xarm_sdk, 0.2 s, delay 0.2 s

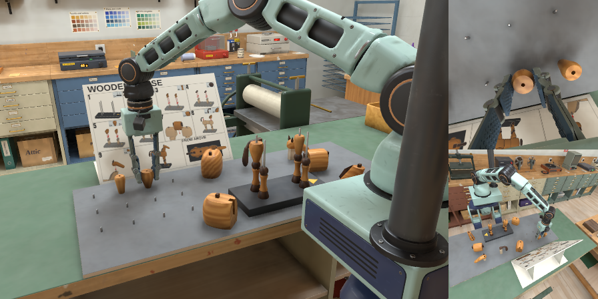R 587 323 52, 0 0 -100, 0 100 0, 35. Base. Camera -340 495 479, 85 -37 -37, -41 -91 -2
arm.set_servo_cartesian([587.3, 322.6, 52.3, 179.8, -0.1, 179.9])
arm.set_gripper_position(213)
base.move(0.0, 0.0, 0.0)

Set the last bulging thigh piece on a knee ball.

arm.set_servo_cartesian([585.6, 321.4, 79.9, 179.8, -0.1, 179.9])
arm.set_gripper_position(158)
base.move(0.1, 0.0, 0.0)
